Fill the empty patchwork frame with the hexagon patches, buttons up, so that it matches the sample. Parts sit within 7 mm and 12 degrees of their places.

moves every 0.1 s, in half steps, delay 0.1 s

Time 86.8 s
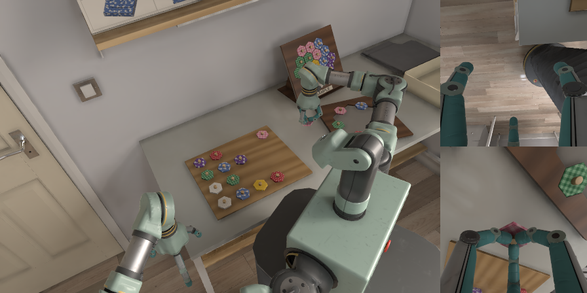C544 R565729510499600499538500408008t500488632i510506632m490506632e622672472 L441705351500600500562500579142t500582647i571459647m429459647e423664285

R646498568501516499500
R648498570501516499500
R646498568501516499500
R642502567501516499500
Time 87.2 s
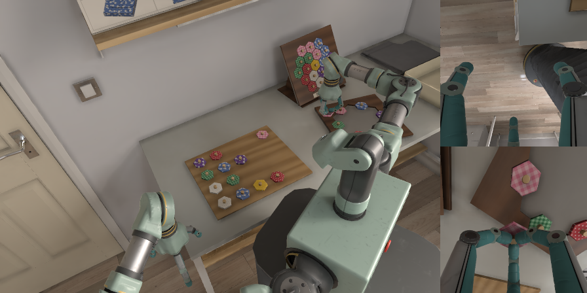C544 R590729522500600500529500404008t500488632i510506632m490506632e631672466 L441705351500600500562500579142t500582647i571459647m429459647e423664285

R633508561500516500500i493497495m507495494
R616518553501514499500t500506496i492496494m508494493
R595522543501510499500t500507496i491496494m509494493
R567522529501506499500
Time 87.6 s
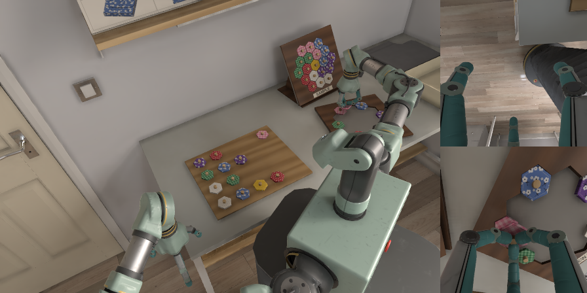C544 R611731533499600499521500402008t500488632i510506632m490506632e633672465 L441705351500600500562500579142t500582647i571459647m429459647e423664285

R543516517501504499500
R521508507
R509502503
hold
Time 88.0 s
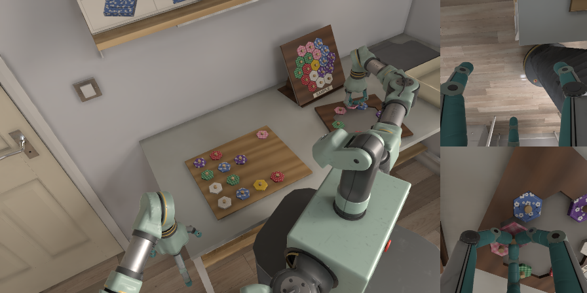C544 R619735536500600500519500402008t500488632i510506632m490506632e631672467 L441705351500600500562500579142t500582647i571459647m429459647e423664285

hold
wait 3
R499496496
hold
hold
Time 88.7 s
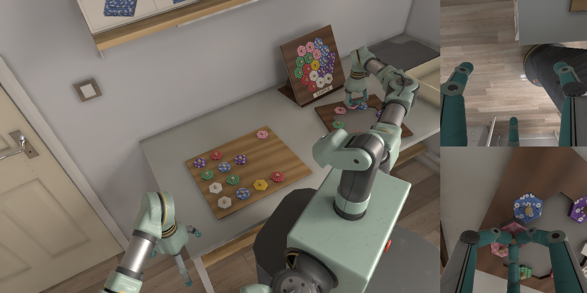C544 R619735537500600500518500402008t500488632i510506632m490506632e630672467 L441705351500600500562500579142t500582647i571459647m429459647e423664285

hold
R501502496
R500510494
R500516494500498500500
R500518497
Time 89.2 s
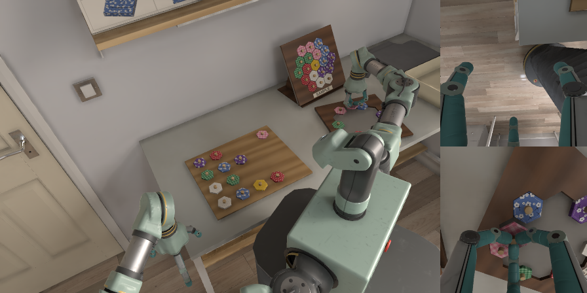C544 R619736536500600500519500402008t500488632i510506632m490506632e631672467 L441705351500600500562500579142t500582647i571459647m429459647e423664285

R500516497
R500514497
R499510499
R499506501
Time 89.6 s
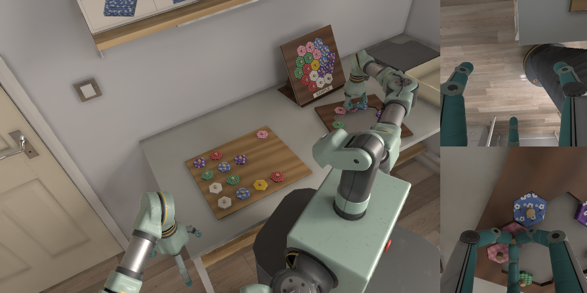C544 R619739536500600500519500402008t500488632i510506632m490506632e630673467 L441705351500600500562500579142t500582647i571459647m429459647e423664285

R499504501
R500500500
R500498500
hold
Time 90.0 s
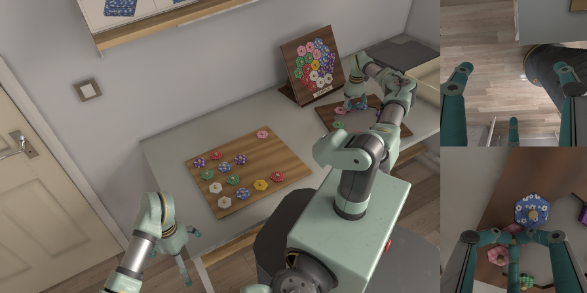C544 R618740537500600500519500402008t500489632i510506632m490506632e630673468 L441705351500600500562500579142t500582647i571459647m429459647e423664285

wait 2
Rt500503498i495497497m505496497
Rt500499500i499500500m501500500
Rt500498500i501501500m499501500
Rt500497500i502501500m498501500
Rt500496500i503502500m497502500
Rt500494500i505503500m495503500
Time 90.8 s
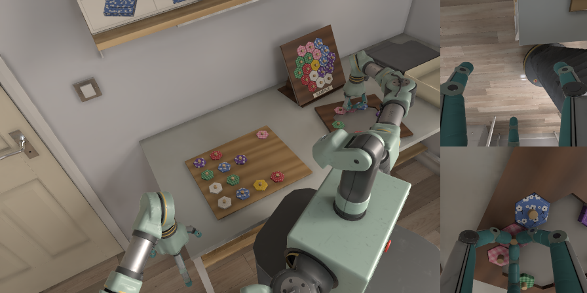C544 R618740537500600500519500402012t500487632i512507632m488508632e629673468 L441705351500600500562500579142t500582647i571459647m429459647e423664285

Ri505503500m495502500
Ri503502500
hold
hold
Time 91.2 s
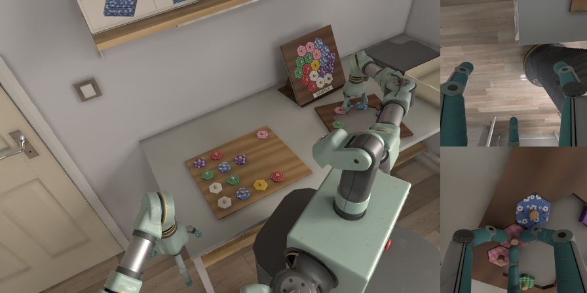C544 R618740537500600500519500402023t500481632i517510632m483510632e629673468 L441705351500600500562500579142t500582647i571459647m429459647e423664285

Rt500499501
R500494497
R500492497
R500490497
R500484497
R500476497
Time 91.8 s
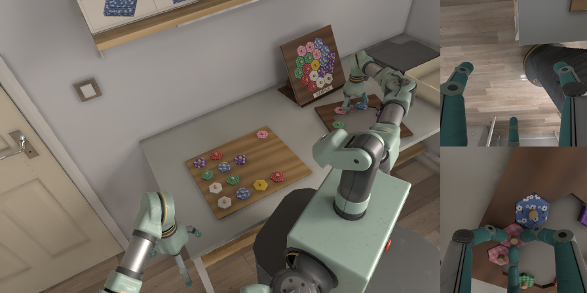C544 R618740537500600500519500402024t500480633i517510632m483510632e629673468 L441705351500600500562500579142t500582647i571459647m429459647e423664285

R493462490
R477450478500502500500
R453446457
R427452437500504500500
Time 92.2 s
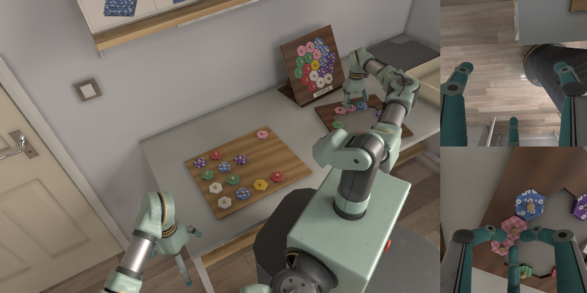C544 R616734535500600500519500402024t500480633i517510632m483510632e631672467 L441705351500600500562500579142t500582647i571459647m429459647e423664285

R406466419500506500500
R390482406
R383492399499506501500
R378496396499506501500
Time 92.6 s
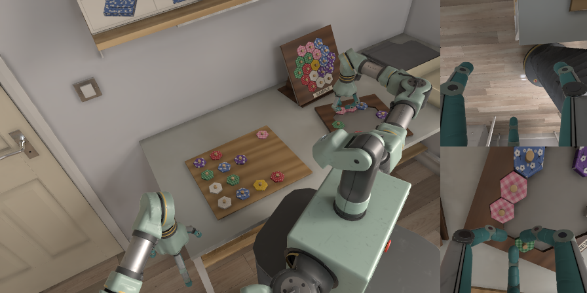C544 R601729522501600500516500401024t500480633i517510632m483510632e637670462 L441705350500600500562500579142t500582647i571459647m429459647e423664285

R378496396499508501500
R378498396
R378498396499506501500
R379498395499506501500
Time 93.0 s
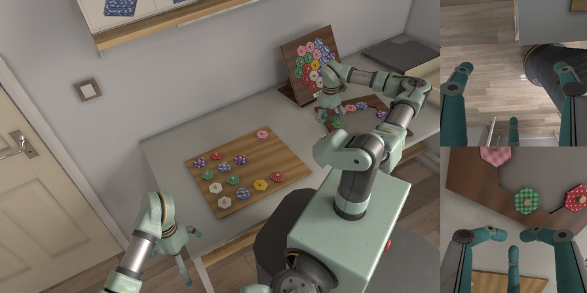C544 R580729505501600500512500401024t500480633i517510632m483510632e637670462 L441705351500600500562500579142t500582647i571459647m429459647e423664285

R378496396499506501500
R380496396499506501500
R379498398500508500500e418512552 Le500500500
R380498396e403512556
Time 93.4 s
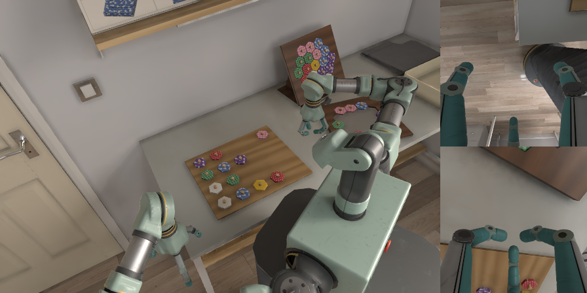C544 R560729488500600500509500400024t500480633i517510632m483510632e629672468 L441705351500600500562500579142t500582647i571459647m429459647e423664285

R379496398500508500500e387512555
R379496398499506501500e376514552
R379496398499508501500
R380498396499506501500
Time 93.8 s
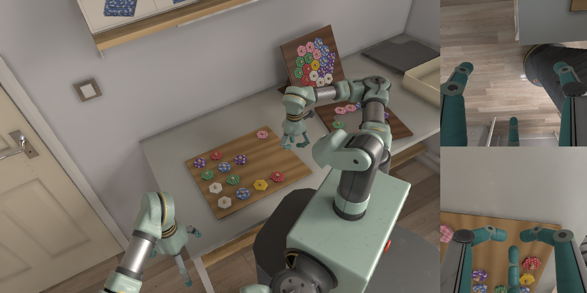C544 R539729471500600500505500400024t500480633i517510632m483510632e612674477 L441705350500600500562500579142t500582647i571459647m429459647e423664285

R380498396499506501500
R380498396499506501500
R379496398500506500500
R380496396500506500500
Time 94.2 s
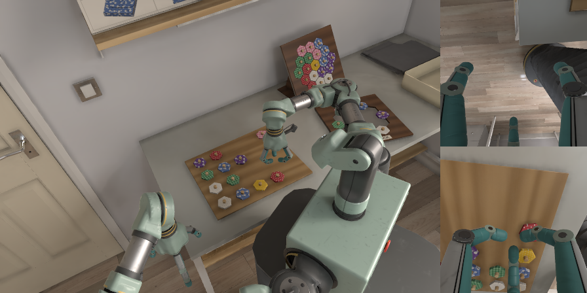C544 R519729454500600500501500400024t500480633i517510632m483510632e586677482 L441705350500600500562500579142t500582647i571459647m429459647e423664285

R380498399500506500500
R386498402499506501500
R397500410500506503500
R415500424500506503500
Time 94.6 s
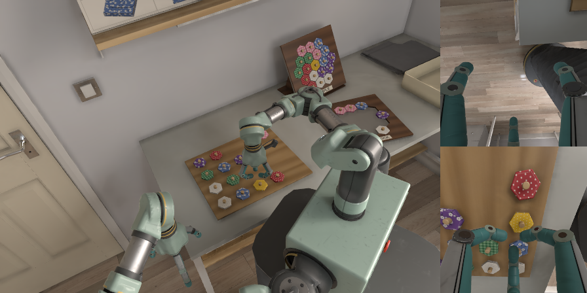C544 R499729437501600500498500400024t500480633i517510632m483510632e557680480 L440705350500600500562500579142t500582647i571459647m429459647e423664285

R436500443
R457500464
R477498480
R491498492
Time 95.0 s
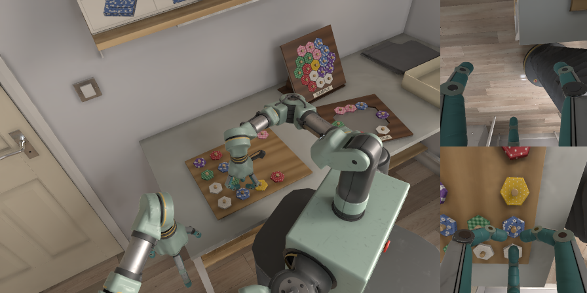C544 R488729427500600500496500400024t500480633i517510632m483510632e540681474 L440705350500600500562500579142t500582647i571459647m429459647e423664285

hold
hold
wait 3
R506498503
R506500503
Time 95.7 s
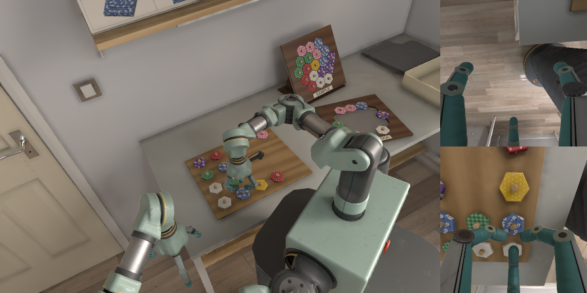C544 R487729427500600500496500400024t500480633i517510632m483510632e539681473 L440705350500600500562500579142t500582647i571459647m429459647e423664285

hold
hold
hold
R503510500
R501522499
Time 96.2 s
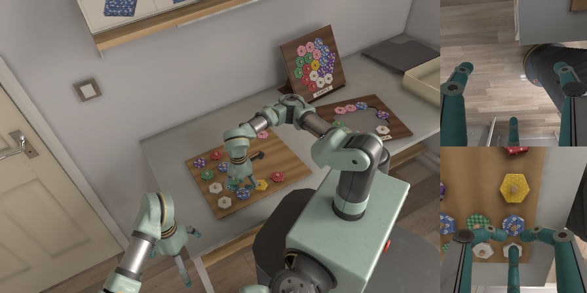C544 R487729427500600500496500400024t500480633i517510632m483510632e539681473 L440705350500600500562500579142t500582647i571459647m429459647e423664285

R501536499
R500540500500500500500
R501538501
R503532500
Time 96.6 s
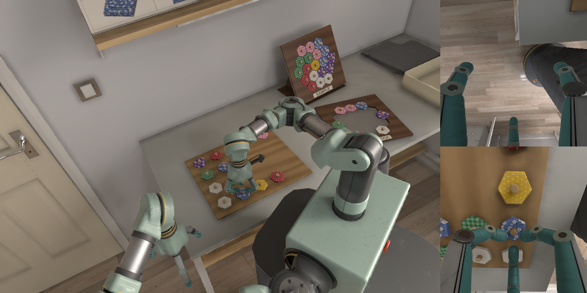C544 R487734427500600500496500400024t500480633i517510632m483510632e540685473 L440705350500600500562500579142t500582647i571459647m429459647e423664285

R503522500
R501516499
hold
hold
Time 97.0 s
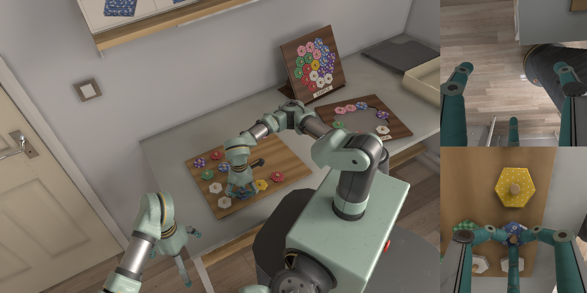C544 R487739427500600500496500400024t500480633i517510632m483510632e540688473 L440705350500600500562500579142t500582647i571459647m429459647e423664285

R503498500
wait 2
Rt500505500i496497500m504498500
hold
Rt500505500m504498500
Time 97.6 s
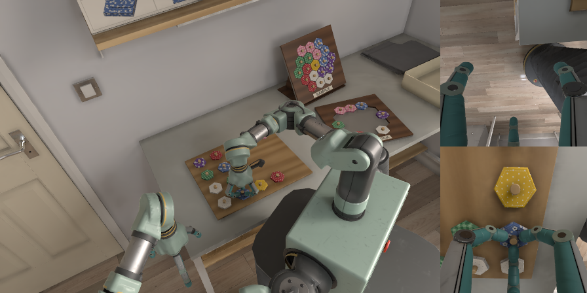C544 R487740427500600500496500400020t500482633i515509632m484509633e540688473 L440705350500600500562500579142t500582647i571459647m429459647e423664285

Rt500504500i496498500m504497500
Rt500504500i496498500m504497500
Rt500504500i496498500m504497500
Rt500500499i500499500m501500500
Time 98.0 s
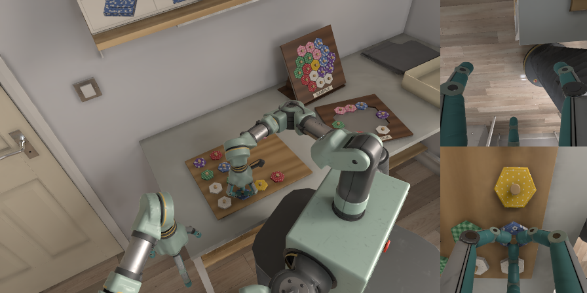C544 R487740427500600500496500400010t500487633i511507633m488507633e540688473 L440705350500600500562500579142t500582647i571459647m429459647e423664285

Rt500503498i496498497m504498497
Rt500506495i492495493m508495493
Rt500508494i489494491m511494491
R503490500t500507495i490495493m510494492
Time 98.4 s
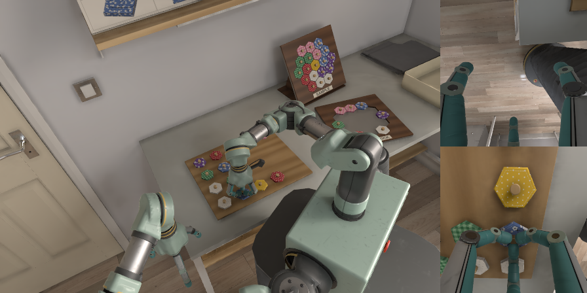C544 R487740427500600500496500400008t500488632i510506632m489506632e540688473 L440705350500600500562500579142t500582647i571459647m429459647e423664285

R503476500m510494493
R511458506
R526446517
R551446536500498500500
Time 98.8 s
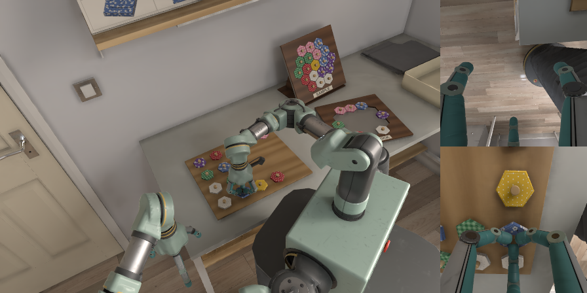C544 R488736428500600500496500400008t500488632i510506632m489506632e540686473 L440705350500600500562500579142t500582647i571459647m429459647e423664285

R580456556
R602470573500496500500
R618482583500496500500
R625492590500494500500
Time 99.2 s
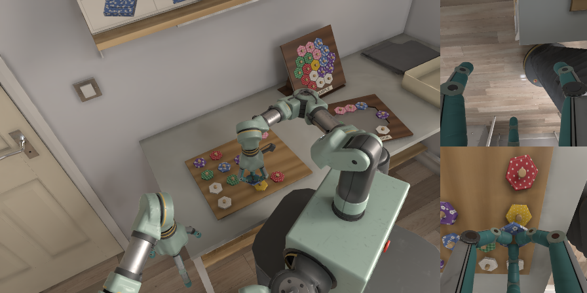C544 R500729437500600500497500400008t500488632i510506632m489506632e553681479 L440705350500600500562500579142t500582647i571459647m429459647e423664285

R629496591
R629498591500496500500
R631498590501496499500
R629498588501494499500
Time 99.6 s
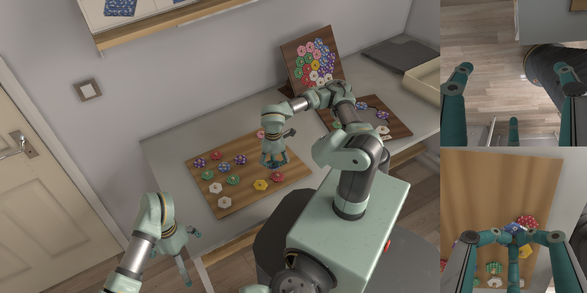C544 R522729453499600500500500400008t500488632i510506632m489506632e581678483 L441705350500600500562500579142t500582647i571459647m429459647e423664285

R631498587
R629498588500496500500
R631498587500496500500
R631498587500494500500
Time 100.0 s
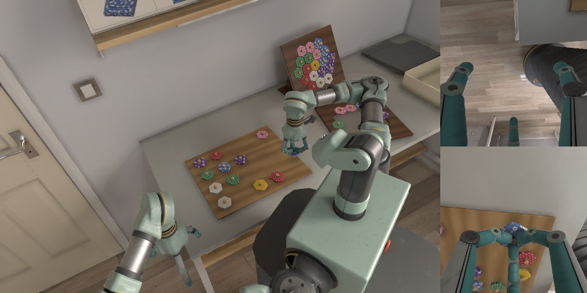C544 R543729468500600500503500400008t500488632i510506632m489506632e610675477 L441705350500600500562500579142t500582647i571459647m429459647e423664285

R632498585
R632498585501494499500
R632496585
R632496582501494499500
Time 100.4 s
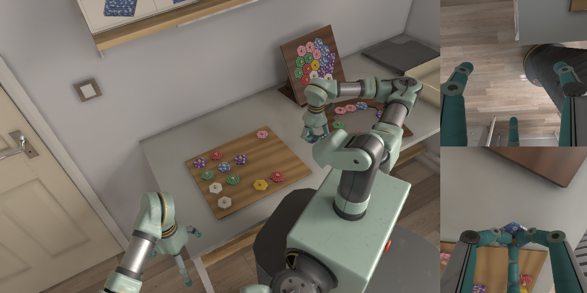C544 R565729483499600499506500400008t500488632i510506632m489506632e632671466 L441705350500600500562500579142t500582647i571459647m429459647e423664285

R632496582e560488447
R632498582501494499500e548492454
R632498582e536494463
R634498581501494499500e528490469
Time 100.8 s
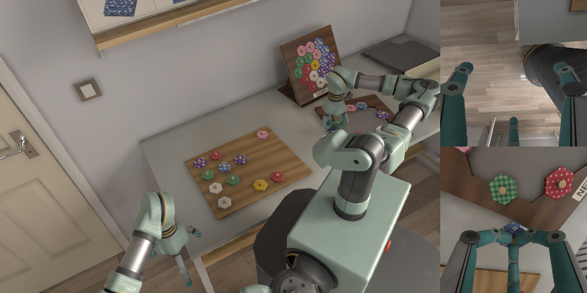C544 R587729497500600500508500400008t500488632i510506632m489506632e643669456 L441705350500600500562500579142t500582647i571459647m429459647e423664285

R634496578e517492483
R635496580501494499500e510494487
R634496578e499496501
R632500577501494499500e490498510
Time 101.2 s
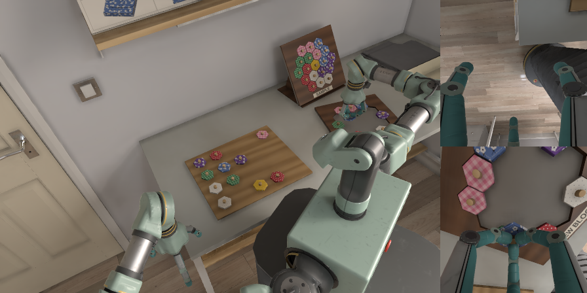C544 R610729512500600499511499401008t500488632i510506632m489506632e647667452 L441704351500600500562500579142t500582647i571459647m429459647e423664285

R626504574e479504524
R615510568501496499500
R598520557501496499500
R574524542
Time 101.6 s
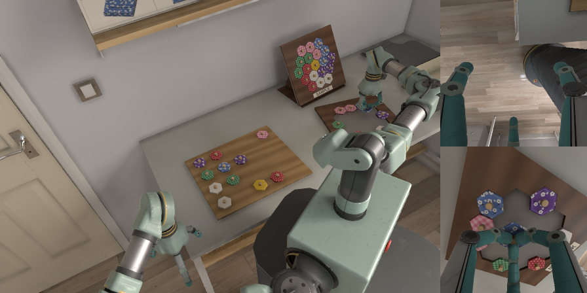C544 R631731524500600499513499401008t500488632i510506632m489506632e645668455 L441705351500600500562500579142t500582647i571459647m429459647e423664285

R550522526
R528514514
hold
hold
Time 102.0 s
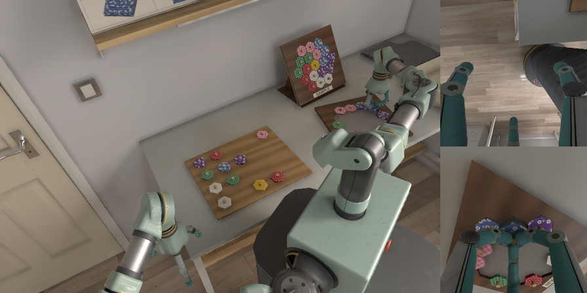C544 R639734529500600500514500401008t500488632i510506632m489506632e640669459 L441705351500600500562500579142t500582647i571459647m429459647e423664285

hold
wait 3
R497496497
hold
hold
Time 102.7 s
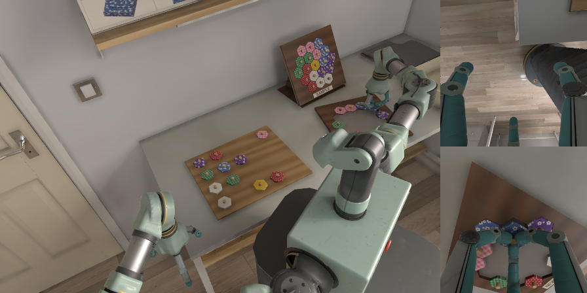C544 R639735529500600500515500401008t500488632i510506632m489506632e640669459 L441705351500600500562500579142t500582647i571459647m429459647e423664285

R499496496
hold
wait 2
R501504496500498500500
R501510493
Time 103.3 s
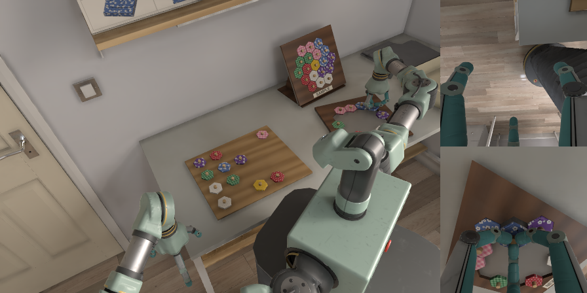C544 R639735529500600500514500401008t500488632i510506632m489506632e640669459 L441705351500600500562500579142t500582647i571459647m429459647e423664285

R501516493
R501516496
R500516497
R501514499
